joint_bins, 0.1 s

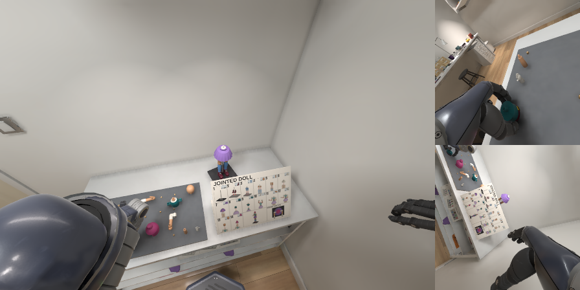R joints 91 65 -45 114 98 -101 -49, 358 -363 495, 30 -17 -94, 51 86 0, 96, tips 15 -12 123, 21 106 124, 4 106 125, -13 107 122, -28 104 102. L joints 105 53 -131 74 43 -84 166, 131 485 32, 0 0 -100, 96 -27 0, 46, tips 15 -16 124, 23 -77 125, 6 -77 125, -10 -40 66, -21 -39 59. Torso joints 722. Base. Camera 109 30 849, 69 27 -68, 36 -93 0

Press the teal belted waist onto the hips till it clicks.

128 128 128 128 128 128 128 255 128 128 128 128 128 128 128 128 128 128 128 128 128 128 128 128 128 128 128 128 128 128 104 128 127 128 128 130 128 128 130 128 128 128 128 128 128 128 128 128 128 128
